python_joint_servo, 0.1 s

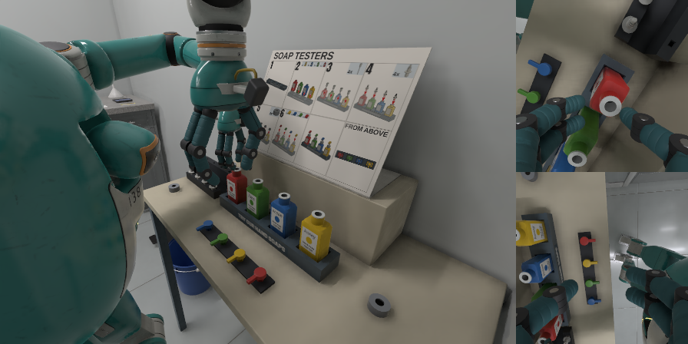R joints 121 67 -86 132 -63 79 69, 294 -122 275, -1 0 -100, -96 -29 0, 49, tips 0 -33 145, 12 32 147, -12 32 146. L joints 95 63 -81 121 -85 80 121, 381 147 163, 0 -1 -100, 72 69 0, 35, tips 0 27 146, 12 -25 147, -12 -25 147. Torso joints 481. Base. Camera 210 -440 427, 34 83 -44, 92 -38 0
right.servo_j([2.120, 1.168, -1.505, 2.300, -1.100, 1.372, 1.213])
right.gripper.move(0.049)
right.move_thumb(0.000, -0.033, 0.145)
right.move_index(0.012, 0.032, 0.147)
right.move_middle(-0.012, 0.032, 0.146)
left.servo_j([1.661, 1.097, -1.412, 2.104, -1.480, 1.394, 2.116])
left.gripper.move(0.035)
left.move_thumb(0.000, 0.027, 0.146)
left.move_index(0.012, -0.025, 0.147)
left.move_middle(-0.012, -0.025, 0.147)
torso.move(0.481)
base.move(0.000, 0.000, 0.000)

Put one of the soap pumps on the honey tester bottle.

right.servo_j([2.120, 1.166, -1.506, 2.300, -1.100, 1.372, 1.213])
right.move_thumb(0.000, -0.033, 0.146)
left.servo_j([1.614, 1.289, -1.446, 2.229, -1.506, 1.342, 2.067])
